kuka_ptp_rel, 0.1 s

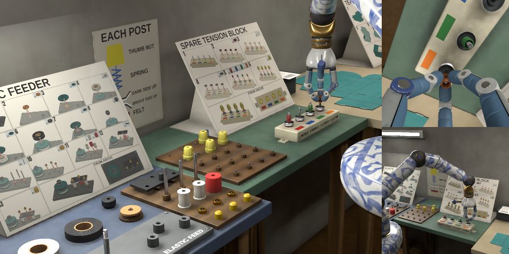R joints 31 51 -33 80 29 59 -55, 405 -428 77, -1 0 -100, 97 -25 -1, 9, tips 0 -12 147, 11 7 147, -11 6 147. Torso joints 521. Base. Camera -34 1266 582, 44 -84 -32, -89 -45 -4

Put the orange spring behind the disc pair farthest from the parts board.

PTP_REL {A1 0.08, A2 0.29, A3 0.19, A4 0.14, A5 0.13, A6 -0.44, A7 -0.09}
GRIP(0.0)
